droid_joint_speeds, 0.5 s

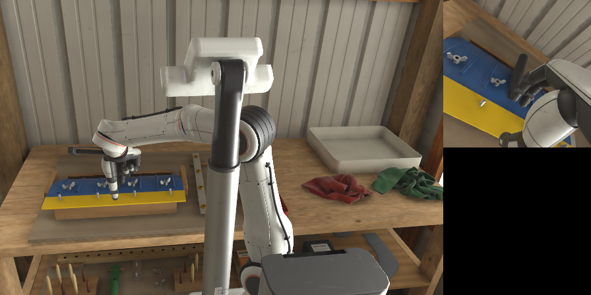R joints -50 9 104 -56 57 60, 518 391 133, 3 1 -100, 100 -5 3, 64, tips 22 23 177, 34 109 178, 9 109 178, -14 57 93, -30 55 84. Torso joints 433. Base. Camera -583 269 861, 87 -18 -47, -17 -98 6

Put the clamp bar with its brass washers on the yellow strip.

[0.20, 0.07, -0.11, -0.13, 0.38, 0.27, 0.69, -0.002, 0.013, -0.001, 0.000, -0.021, -0.001, 0.000, -0.019, 0.000, 0.000, -0.002, 0.000, -0.001, 0.000, 0.002, 0.000, 0.000, 0.000, 0.000]
